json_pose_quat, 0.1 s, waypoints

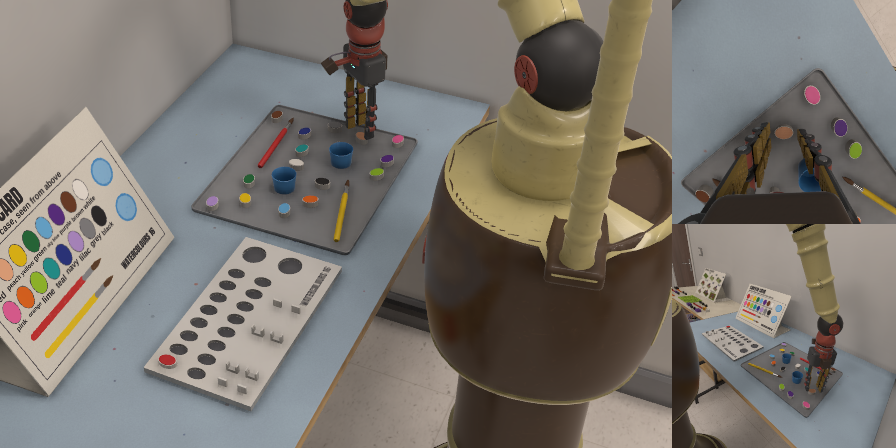R 412 -481 49, 0 0 -100, -69 73 0, 42. Base. Camera 63 1256 1284, 17 -74 -65, -97 -23 1
{"arm": {"position": [0.412, -0.481, 0.049], "rotation": [0.001, 0.370, -0.929, 0.000], "gripper": 0.042}, "base": [0.000, 0.000, 0.000]}

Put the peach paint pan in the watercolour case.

{"arm": {"position": [0.413, -0.480, 0.032], "rotation": [0.001, 0.372, -0.928, -0.001], "gripper": 0.026}, "base": [0.000, -0.001, 0.000]}
